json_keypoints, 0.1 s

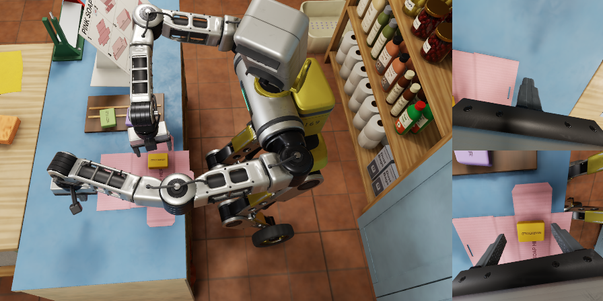R 396 -11 63, -1 0 -100, -100 0 1, 88. L 621 102 73, 8 -1 -100, 98 -17 8, 0. Base. Camera 340 567 1121, -14 -44 -89, -97 24 3
{"right": {"points": [397.9, -10.8, 183.2, 450.5, -11.3, 62.5, 342.2, -10.8, 63.9]}, "left": {"points": [611.6, 103.8, 192.9, 630.6, 100.7, 74.0, 611.0, 104.1, 72.5]}, "base": [0.0, 0.0, 0.000]}

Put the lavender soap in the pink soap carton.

{"right": {"points": [413.8, -46.6, 197.2, 460.4, -31.9, 75.0, 358.3, -67.5, 79.7]}, "left": {"points": [611.7, 103.5, 192.8, 630.7, 100.4, 73.9, 611.1, 103.9, 72.4]}, "base": [0.0, 0.1, 0.000]}
